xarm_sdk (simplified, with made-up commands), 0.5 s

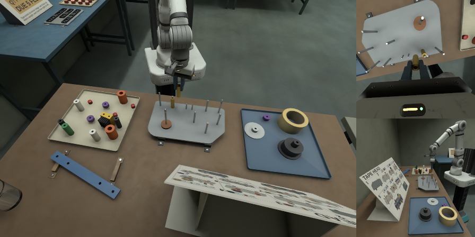R 422 -33 190, 0 0 -100, -53 -85 0, 17. Base. Camera 980 -186 721, -59 16 -79, 24 97 2
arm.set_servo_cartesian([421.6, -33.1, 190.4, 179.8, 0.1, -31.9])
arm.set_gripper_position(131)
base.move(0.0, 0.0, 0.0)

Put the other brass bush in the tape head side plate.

arm.set_servo_cartesian([452.7, 78.7, 202.4, 180.1, 0.2, -23.2])
arm.set_gripper_position(3)
base.move(-0.2, 0.0, 0.0)
